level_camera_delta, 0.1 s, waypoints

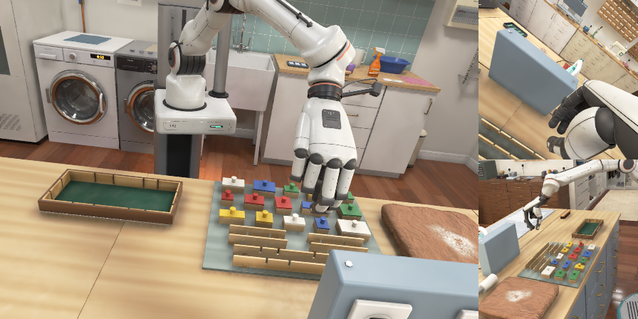R 208 368 545, -1 100 1, 0 1 -100, 13, tips 21 49 176, 33 84 178, 9 84 178, -14 57 94, -30 55 85. Base. Camera 579, 6 48 88, 99 -12 0

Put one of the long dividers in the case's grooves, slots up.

R503542499500500500501t500499500i500500500m501500500r500500500l500500500 B500500500
